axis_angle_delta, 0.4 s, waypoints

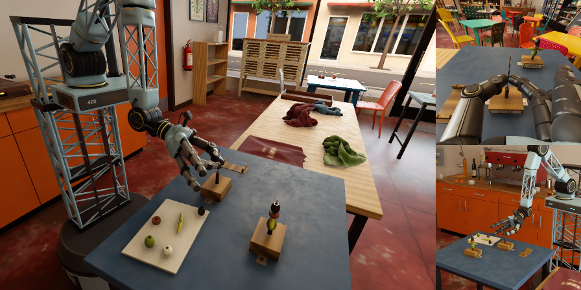R 769 -15 110, 93 16 -32, 17 -99 0, 0, tips 0 -12 176, 30 105 172, 0 9 178, -30 102 173. Camera 1097 -504 472, -49 74 -46, 82 57 6

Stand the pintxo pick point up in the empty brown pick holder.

position: 0.0 0.0 -0.3; rotation: 0.07 1.00 0.01 0.4; thumb: 0.0 0.6 -0.2; index: 0.0 0.6 -0.4; middle: 0.0 -0.9 -0.3; ring: 0.0 0.0 0.0
